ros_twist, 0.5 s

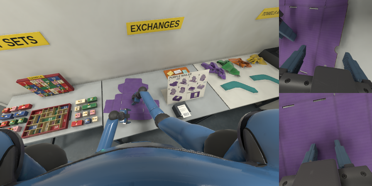R 551 30 19, 3 42 -91, 100 -6 0, 45. L 387 69 63, 28 -36 -89, -94 6 -33, 94. Base. Camera 96 -6 873, 55 -4 -84, -7 -100 0

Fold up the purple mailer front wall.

right_twist: {linear: {x: 0.000, y: 0.000, z: 0.000}, angular: {x: 0.00, y: 0.00, z: 0.00}}
right_gripper: {position: 0.045}
left_twist: {linear: {x: 0.007, y: -0.001, z: -0.038}, angular: {x: -0.01, y: -0.20, z: -0.02}}
left_gripper: {position: 0.094}
cmd_vel: {linear: {x: 0.000, y: 0.000}, angular: {z: 0.000}}
